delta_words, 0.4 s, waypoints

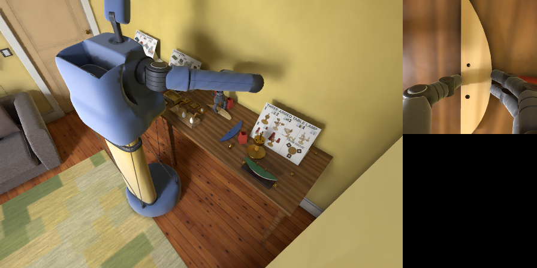R 152 1257 1451, 2 100 2, 72 -3 70, 53, tips 0 -26 176, 15 48 178, -15 50 178. Base. Camera 2082, 0 74 68, 100 0 0

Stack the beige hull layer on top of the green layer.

R right 6 up 116 near 22 tipnear 1 ccw 21 close 15t500515495i500485498m500490499 B500500500
